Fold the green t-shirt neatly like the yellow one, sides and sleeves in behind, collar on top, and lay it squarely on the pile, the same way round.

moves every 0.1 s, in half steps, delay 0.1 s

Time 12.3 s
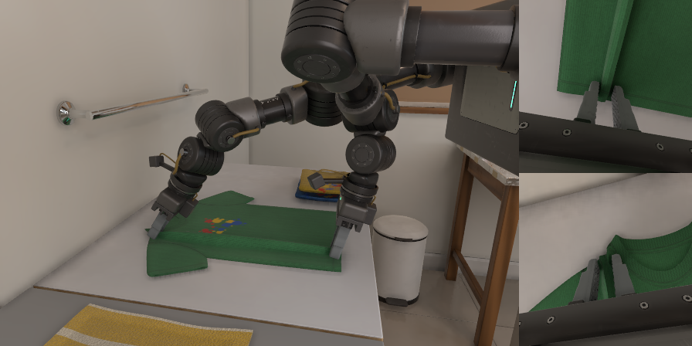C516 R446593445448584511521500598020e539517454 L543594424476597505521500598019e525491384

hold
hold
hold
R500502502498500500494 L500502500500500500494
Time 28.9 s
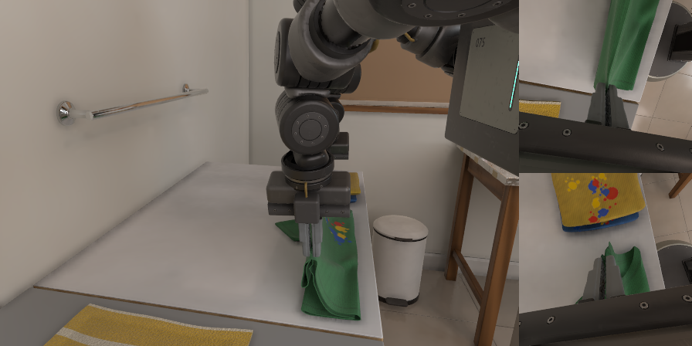C516 R546570478516585550598494479004e538463482 L524571380512597522597493478003e531480310

R480518506500500496500 L480518504
R486512506500500496500 L488512504500500498500
hold
L500500500
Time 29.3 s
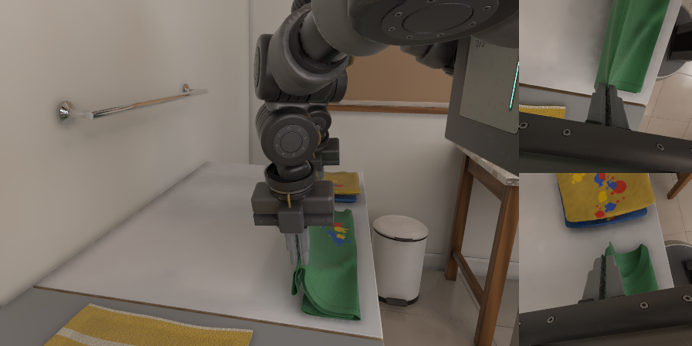C516 R542574479519585550597490479004e537467483 L520574381515597522597490478003e529482312

hold
hold
L498500500498500498500
R492506502496500492500 L492504502496500490500
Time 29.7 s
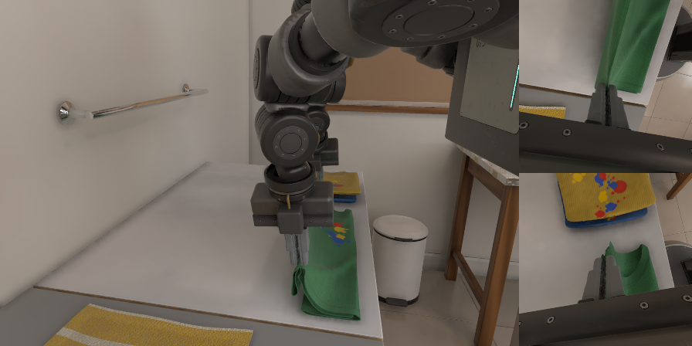C516 R542574479519585550597490480004e537467483 L520574381515597522597490479003e529482313

R486510502494502482500 L486508504496500482500
R480514506492502478500 L480514506494500476500
R478514506492502478500 L478516506494500476500
R478516506492500480500 L478516504494500478500
